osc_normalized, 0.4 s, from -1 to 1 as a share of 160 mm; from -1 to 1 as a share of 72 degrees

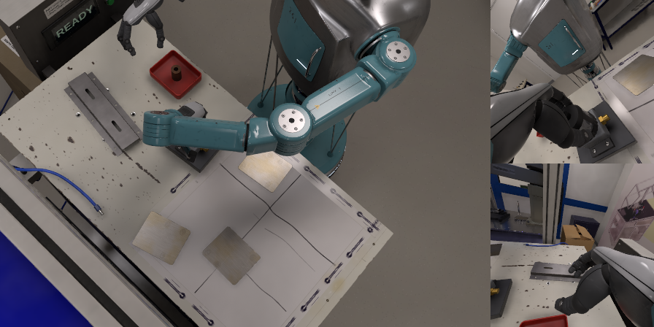R 529 -127 177, 9 46 -88, 98 -19 0, 56, tips 15 12 125, 21 82 126, 4 82 125. L 515 107 111, 0 -1 -100, 86 52 0, 48, tips 23 -15 124, 19 -79 126, 2 -76 126. Base. Camera 732 593 1324, -23 -27 -94, -88 48 8

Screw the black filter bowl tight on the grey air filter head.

[0.000, 0.000, 0.000, 0.000, 0.000, 0.000, -0.16, 0.000, 0.000, 0.000, 0.000, 0.000, 0.000, 0.000, 0.000, 0.000, -0.009, 0.004, 0.190, -0.001, -0.006, 0.080, -0.60, -0.041, 0.083, 0.000, 0.012, -0.092, -0.006, 0.011, -0.125, -0.004, 0.000, 0.000, 0.000]
